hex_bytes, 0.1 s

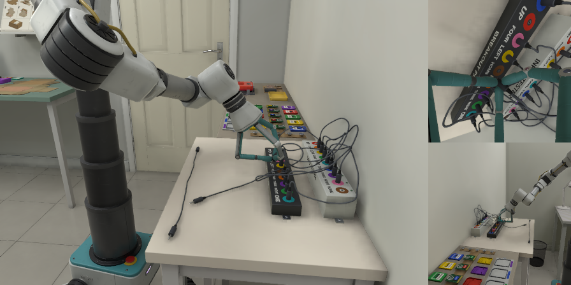R 182 374 758, 59 81 -7, 80 -59 -7, 8, tips 0 -11 165, 10 5 166, -9 4 167. Base. Camera 426, 0 38 93, 100 0 0

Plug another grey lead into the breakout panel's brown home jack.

7FD845840800800800FFF800800800800800800800800800800800800
